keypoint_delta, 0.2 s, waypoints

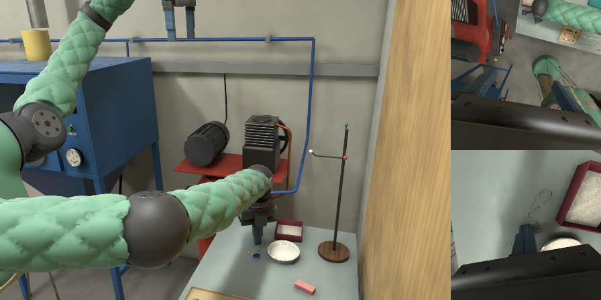R 82 649 881, 0 100 0, 98 0 19, 0. L -119 46 973, 0 100 0, -31 0 -95, 110. Camera 1461, -1 37 93, 100 3 0

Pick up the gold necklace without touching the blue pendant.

R500495499500500500500500498 L500500500501501501501500501
